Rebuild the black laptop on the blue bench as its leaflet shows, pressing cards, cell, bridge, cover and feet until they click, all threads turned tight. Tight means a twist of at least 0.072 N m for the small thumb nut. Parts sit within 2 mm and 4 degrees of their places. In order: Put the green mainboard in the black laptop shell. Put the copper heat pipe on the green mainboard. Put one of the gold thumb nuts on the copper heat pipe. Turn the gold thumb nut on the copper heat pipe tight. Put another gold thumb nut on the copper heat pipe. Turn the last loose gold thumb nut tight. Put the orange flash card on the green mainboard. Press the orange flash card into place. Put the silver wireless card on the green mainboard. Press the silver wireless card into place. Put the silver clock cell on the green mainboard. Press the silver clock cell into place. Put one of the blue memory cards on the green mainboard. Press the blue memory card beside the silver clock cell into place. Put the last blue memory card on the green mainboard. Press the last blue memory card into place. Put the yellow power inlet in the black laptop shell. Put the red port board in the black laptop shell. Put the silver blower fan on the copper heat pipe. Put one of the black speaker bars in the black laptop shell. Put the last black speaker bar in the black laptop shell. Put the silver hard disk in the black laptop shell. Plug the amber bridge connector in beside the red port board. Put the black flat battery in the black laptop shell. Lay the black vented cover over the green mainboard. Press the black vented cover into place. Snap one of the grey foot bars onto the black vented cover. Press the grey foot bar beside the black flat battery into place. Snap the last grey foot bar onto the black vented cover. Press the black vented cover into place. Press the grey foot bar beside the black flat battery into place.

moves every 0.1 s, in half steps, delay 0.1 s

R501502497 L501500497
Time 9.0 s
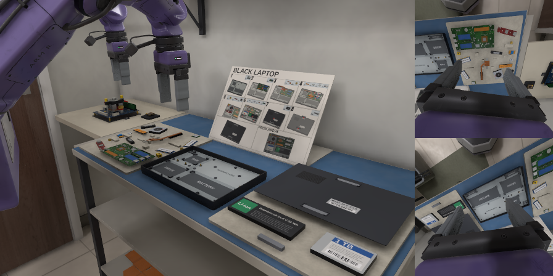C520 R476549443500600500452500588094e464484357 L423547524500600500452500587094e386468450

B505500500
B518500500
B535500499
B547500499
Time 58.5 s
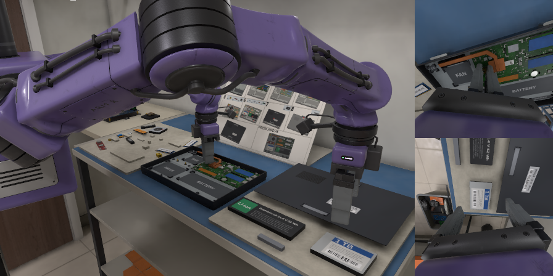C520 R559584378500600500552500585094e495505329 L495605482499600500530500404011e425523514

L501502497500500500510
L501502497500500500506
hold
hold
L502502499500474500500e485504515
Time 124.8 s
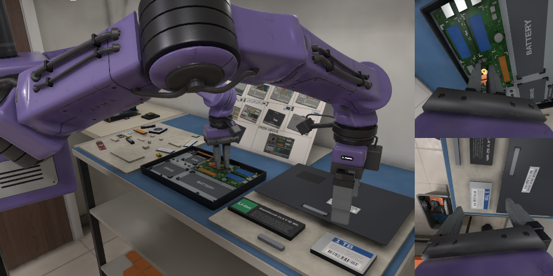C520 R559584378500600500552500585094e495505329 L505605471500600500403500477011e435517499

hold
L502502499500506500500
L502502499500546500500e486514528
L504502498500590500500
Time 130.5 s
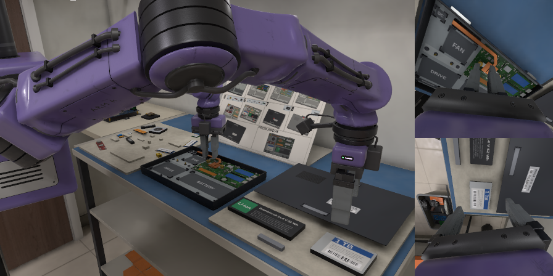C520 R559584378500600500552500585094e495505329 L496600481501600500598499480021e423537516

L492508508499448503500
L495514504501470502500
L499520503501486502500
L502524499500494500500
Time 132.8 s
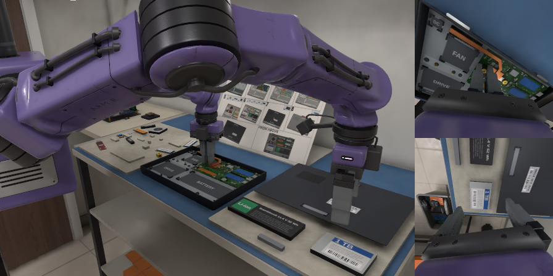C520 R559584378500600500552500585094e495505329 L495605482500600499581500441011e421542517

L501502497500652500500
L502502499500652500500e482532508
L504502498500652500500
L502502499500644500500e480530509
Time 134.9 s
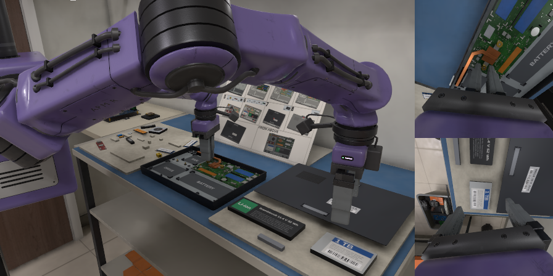C520 R559584378500600500552500585094e495505329 L494601483500600500455500411016e420545517

L476472530501466502500
L464476547501450502500
L447476564500434500500
L431474581500418500500e402472565
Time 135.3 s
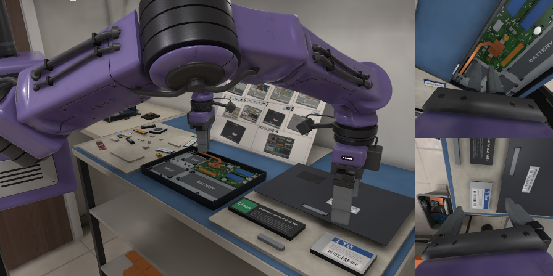C520 R559584378500600500552500585094e495505329 L490596488500600500473500404016e415541522

L420474596500404500500e387472565
L410478605498396501500e372476561
L408482610498390501500e368476551
L407484611499388503500e365480542
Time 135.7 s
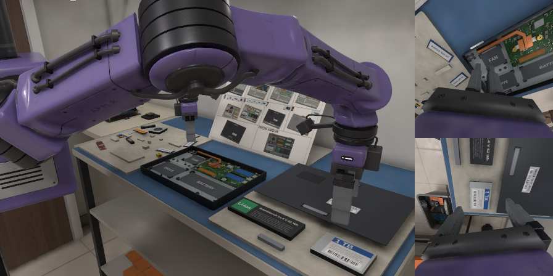C520 R559584378500600500552500585094e495505329 L477592503500600500524500403016e398537531

L409488607501392502500
L415492600501398502500
L425496588501412502500
L438500573501426502500
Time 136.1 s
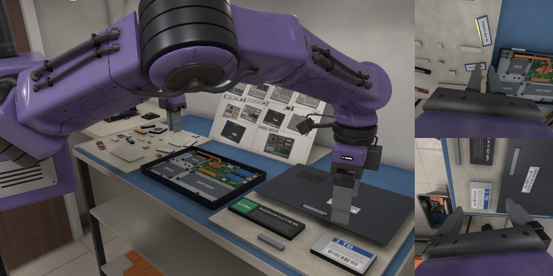C520 R558584378500600500552500585094e495505329 L463589520501600500574499433016e381534535

L452502556501442502500
L466502541501456502500
L470502537500462500500
L467502539500460500500
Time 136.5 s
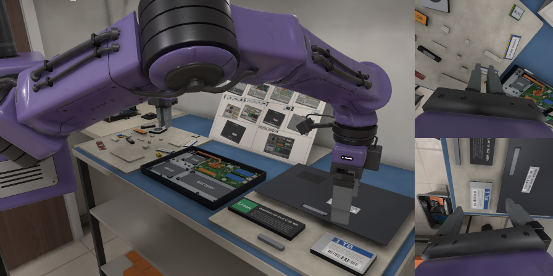C520 R558584378500600500552500585094e495505329 L455589530500600500592500460016e373532536

L457502552500450500500
L446504565500436500500
L432506580500420500500
L421512594499406503500
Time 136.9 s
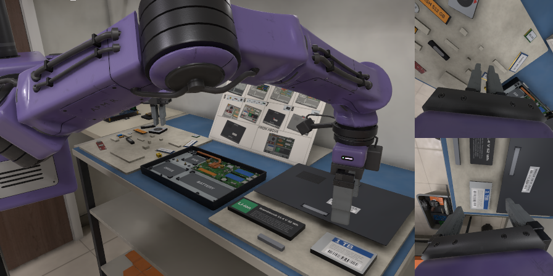C520 R559584378500600500552500585094e495505329 L448590538501600500599499488016e364532535

L417516600499400503500
L418520597501402502500
L427522587501412502500
L437522571500426500500
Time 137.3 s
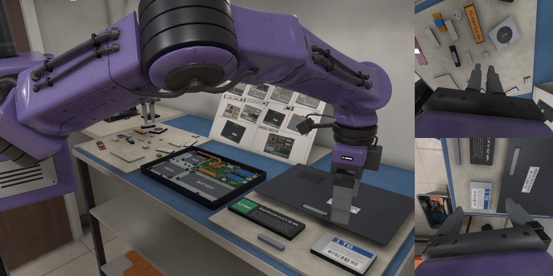C520 R558584378500600500552500585094e495505329 L435592554500600499592500540016e354532533

L453522553500442500500
L469522538500460500500
L481526521503476501500
L490530511501488502500
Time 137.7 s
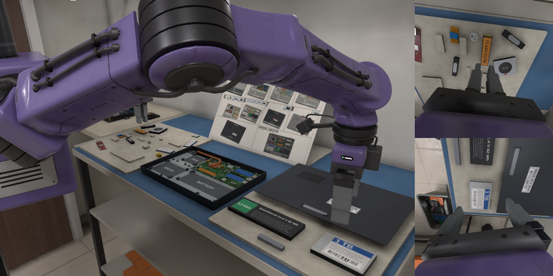C520 R558584378500600500552500585094e495505329 L428595562501600499576500566016e350532532

L495528504
hold
hold
hold
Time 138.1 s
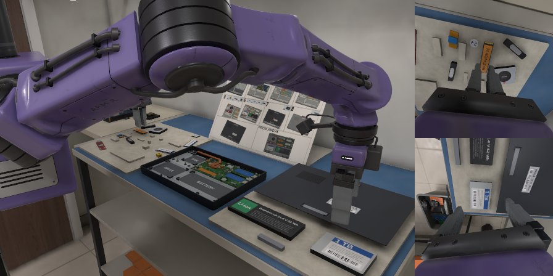C520 R559584378500600500552500585094e495505329 L426599564500600499572500569016e350533532

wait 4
L500498496
hold
hold
hold
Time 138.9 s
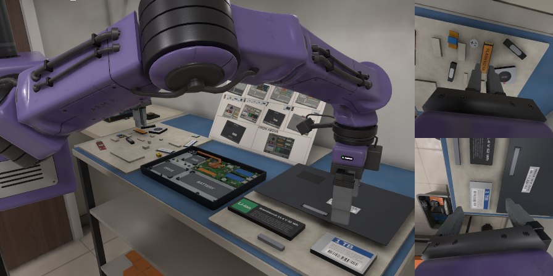C520 R559584378500600500552500585094e495505329 L426599564500600499572500569016e350533532

hold
L499510503500500500512
L494518507
L491528510
L490532511502500499500
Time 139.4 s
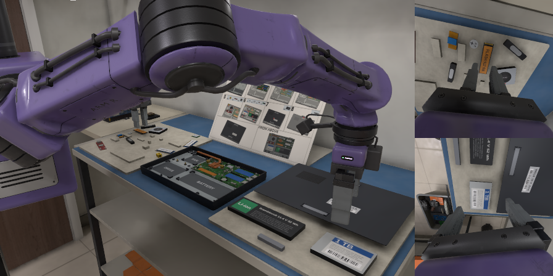C520 R559584378500600500552500585094e495505329 L425601565500600499572500569028e350533532

L492530508
L497526503
L500516500
L501510497
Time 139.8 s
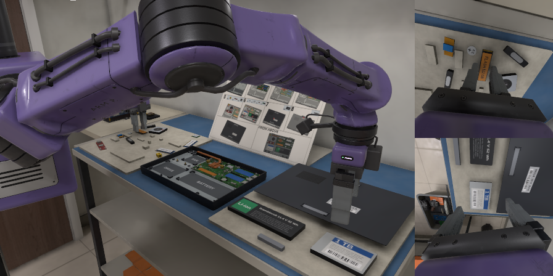C520 R558584378500600500552500585094e495505329 L424605566500600500572500569028e350533532

hold
hold
hold
L501500497500500500485
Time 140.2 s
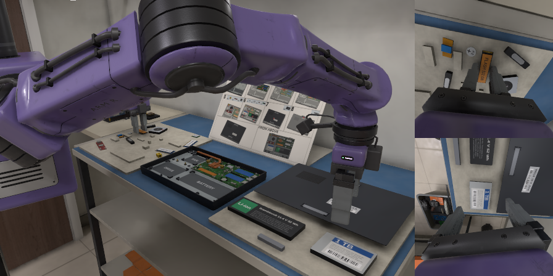C520 R559584378500600500552500585094e495505329 L424606566500600500572499569028e349533532

hold
L499504498500500500503
hold
L501504502
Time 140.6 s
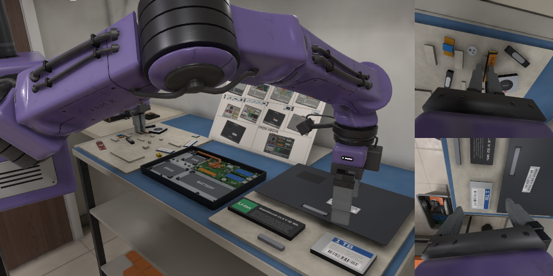C520 R558584378500600500552500585094e495505329 L424605566501600501572499569016e349533532

hold
hold
L501500497500500500508
hold
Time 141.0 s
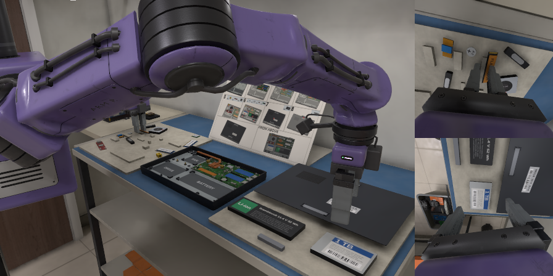C520 R559584378500600500552500585094e495505329 L424606566501600501572499569028e349533532

hold
L501490497
L501478497
L504464498500498500500
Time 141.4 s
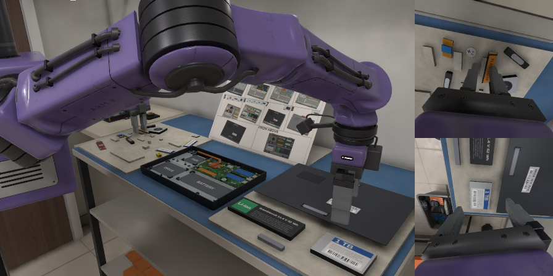C520 R559584378500600500552500585094e495505329 L424605567501600500572499569028e349533531

L504456500499496503500
L507462501498482505500
L508474503498466510500
L508486503495452513500
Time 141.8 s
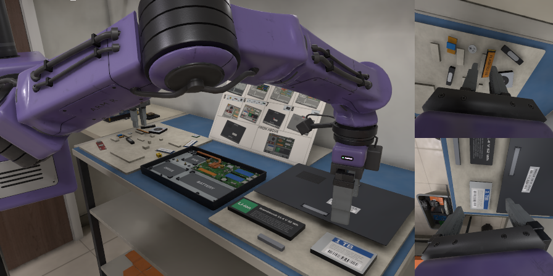C520 R558584378500600500552500585094e495505329 L424599567499600500568500573028e350533532

L507492506494444516500
L509494505493444514500
L509498505495450513500
L509498505495446513500
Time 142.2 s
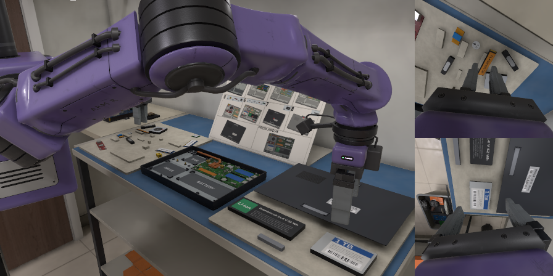C520 R559584378500600500552500585094e495505329 L426597568492600495544508589028e356532534

L511500506494438516500
L512498508494428522500
L515500509496418526500
L516500511499410533500e576498508
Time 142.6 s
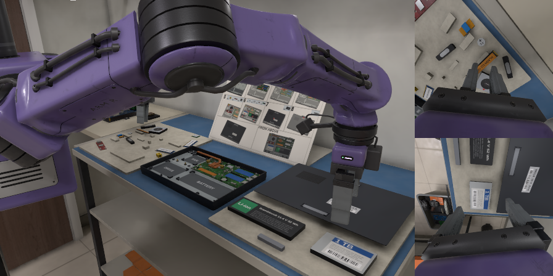C520 R558584378500600500552500585094e495505329 L427597570486598488510513599028e364531535

L516502512503402538500e585500504
L516502511504404540500e586506502
L514504507505410537500e584504498
L511506504505426531500e568506496
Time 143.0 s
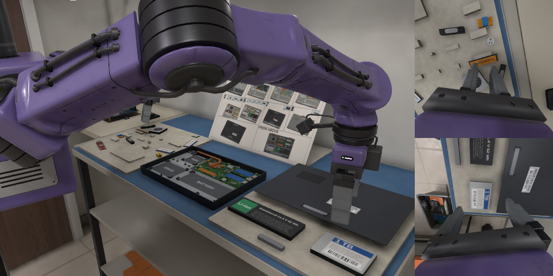C520 R559584378500600500552500585094e495505329 L429597572475594478457509590028e377530536

L507510501504444524500
L503516497502466514500
L498524495
L497522493501494502500
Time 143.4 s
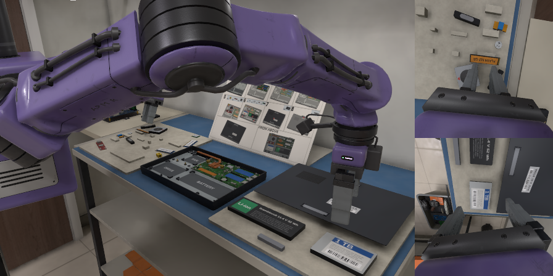C520 R559584378500600500552500585094e495505329 L430599572471591472432501573028e383531535

hold
hold
L500502496
hold
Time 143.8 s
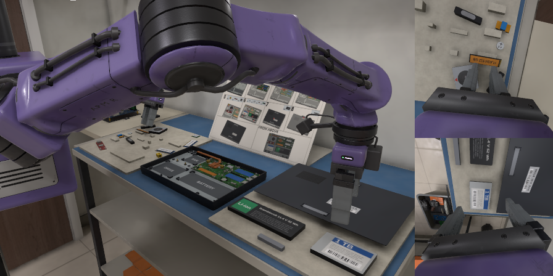C520 R559584378500600500552500585094e495505329 L430601572471591471431500572028e383531535

hold
L500502496500500500540
L500502496500500500540
L500500496500500500540
L501500497500500500519
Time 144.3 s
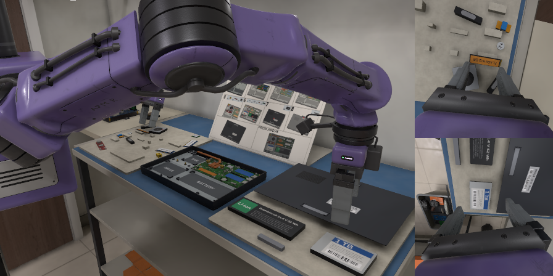C520 R559584378500600500552500585094e495505329 L430601572471591471431500572070e383531535

hold
hold
L498502495
L490506487
L483512481
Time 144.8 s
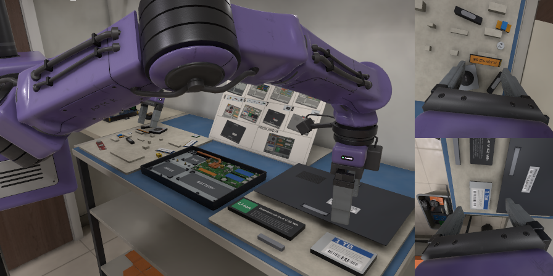C520 R559584378500600500552500585094e495505329 L430602572471591471431500572081e382531535

L478516475502500499500
L479520477
L482522479
L489520485
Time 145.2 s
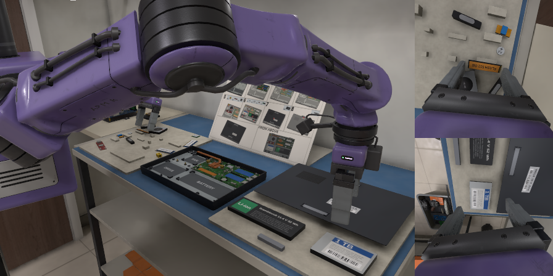C520 R558584378500600500552500585094e495505329 L427604569471592472431500572081e377531536

L494514492
hold
hold
hold
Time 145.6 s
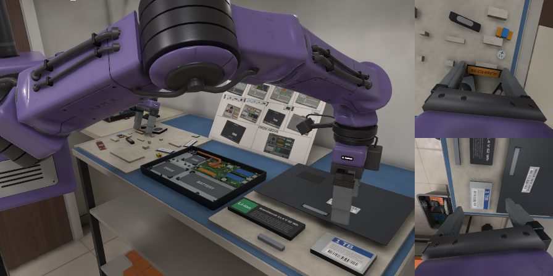C520 R559584378500600500552500585094e495505329 L426606568471592472431500572081e376532536

L500502496500500500486
hold
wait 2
L501498497500500500493
L504488500500500500504
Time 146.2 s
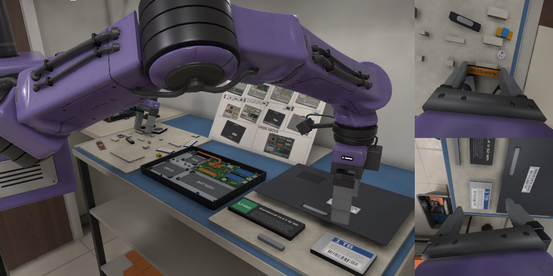C520 R559584378500600500552500585094e495505329 L426606568471592472431500572071e376532536

L510474502
L519456503
L526448491502500499500
L538452468504500498500
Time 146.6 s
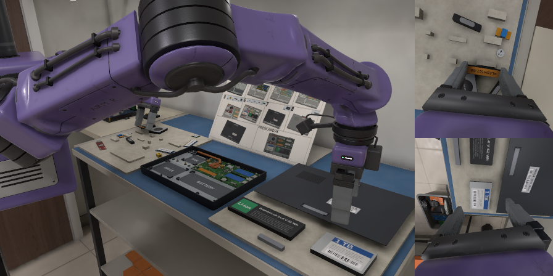C520 R559584378500600500552500585094e495505329 L428601568472592472431500572071e377530536

L549460437505500496500e491494500
L563466405508500492500
L575470382509500490500
L584474367510500489500
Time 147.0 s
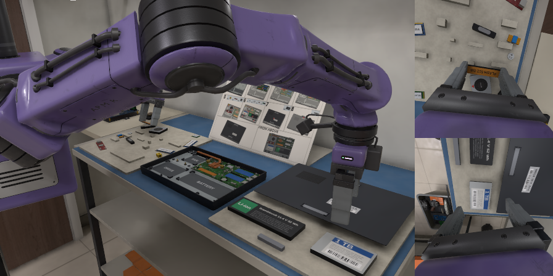C520 R558584378500600500552500585094e495505329 L437595556475594476431500572071e376528536

L587480359510500489500e513490499
L588486357510500489500e523496499
L585490360508500488500
L579494371507500490500
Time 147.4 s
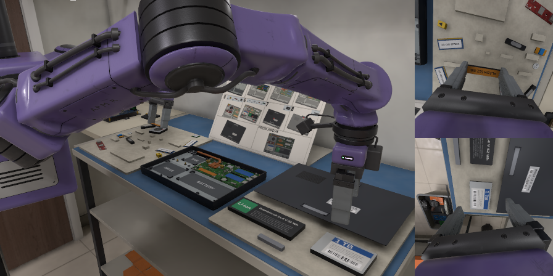C520 R559584378500600500552500585094e495505329 L450592535480596482431499572071e380525535

L569498389507500490500
L554500413506500493500
L544502431504500494500
L538500437504500494500e516504497
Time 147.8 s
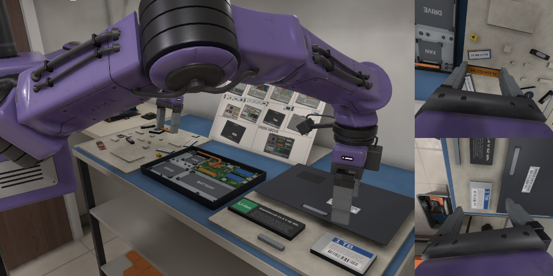C520 R559584378500600500552500585094e495505329 L460591519484598486431499572071e388523534

L544502431506500493500
L557504410508500492500
L570506391509500490500e562500482
R503504497 L580508373509500490500e574500474
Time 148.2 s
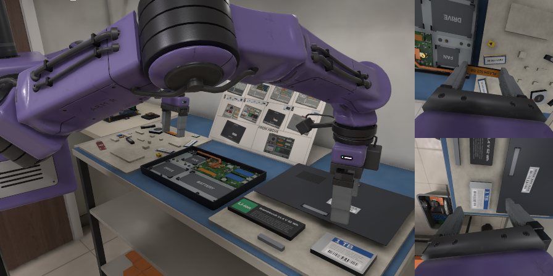C520 R558584378500600500552500585094e495505329 L468591507488599489431499572071e396522531

L585512365510500489500e583502466
L587516359510500487500
L588520361510500487500
L583526365510500487500e587502440
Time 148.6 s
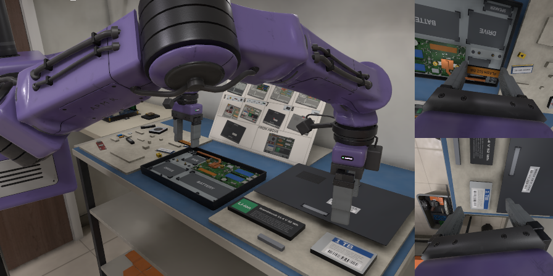C520 R558584378500600500552500585094e495505329 L479593488493600494431499572071e409522526

L576530379509500490500e578512440
L560534402507500490500e556520454
L544536431
L528538459502500495500
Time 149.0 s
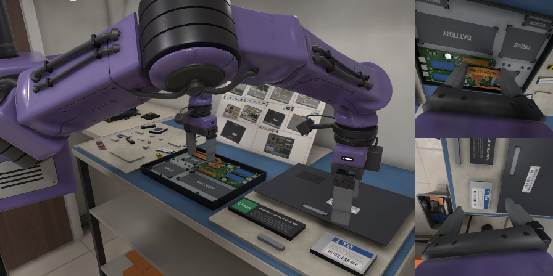C520 R559584378500600500552500585094e495505329 L491598468499600499431499572071e426523512

L515536480
hold
hold
hold
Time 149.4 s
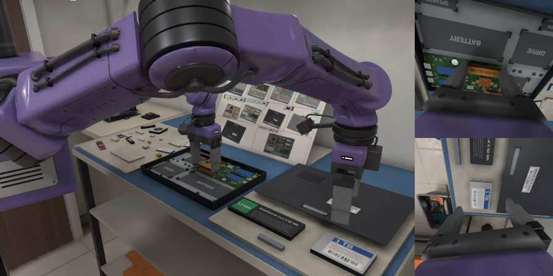C520 R558584378500600500552500585094e495505329 L493602466500600500431500572071e428525510

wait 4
L503504501
hold
hold
hold
L504508498
L504514498
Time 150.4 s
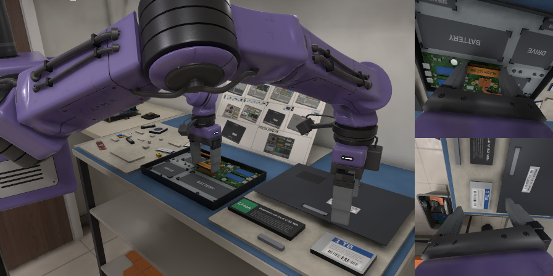C520 R558584378500600500552500585094e495505329 L493602466500600500431500572071e428525510

L504520498
L504520498
L502518499
L502516499
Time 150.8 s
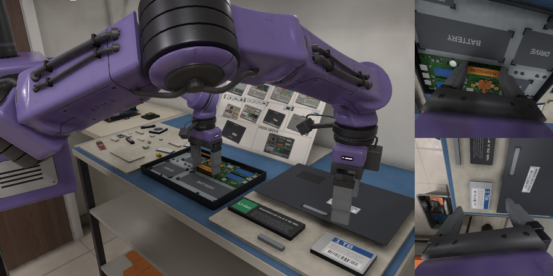C520 R558584378500600500552500585094e495505329 L493605466500600500431500572071e429527510

L502512499
hold
hold
L502506499502500499510
L502506499502500499504
